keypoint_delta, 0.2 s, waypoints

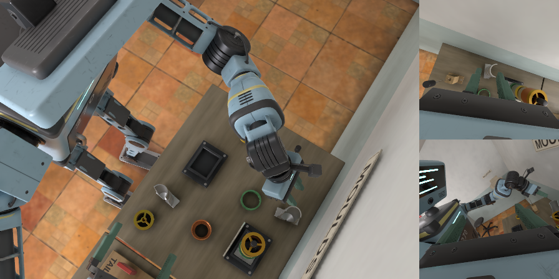R -130 827 69, 45 7 89, 79 44 -44, 110. L 200 1065 211, 42 87 -26, -46 -4 -88, 34. Camera 1268, -1 95 32, 100 1 0

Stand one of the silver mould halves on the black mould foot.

R500500500 L507519474503508516497503520
